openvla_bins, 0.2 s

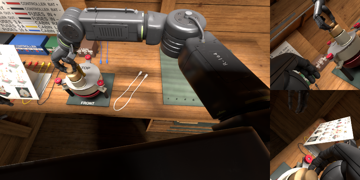R -266 -84 476, 1 51 86, -100 -3 3, 22, tips 13 21 104, 20 55 105, 6 55 105, -8 35 49, -18 34 44. L -477 73 434, 15 11 98, -33 94 -5, 32, tips 13 -17 105, 20 -62 105, 5 -61 105, -8 -34 56, -18 -33 50. Base. Camera 1445, 0 -50 -87

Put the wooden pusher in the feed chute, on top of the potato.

128 130 131 128 128 128 22 128 128 128 128 128 128 128 128 128 128 128 128 128 128 128 128 128 128 128 128 128 101 128 128 128 128 128 128 128 128 128 128 128 128 128 128 128 128 128 128
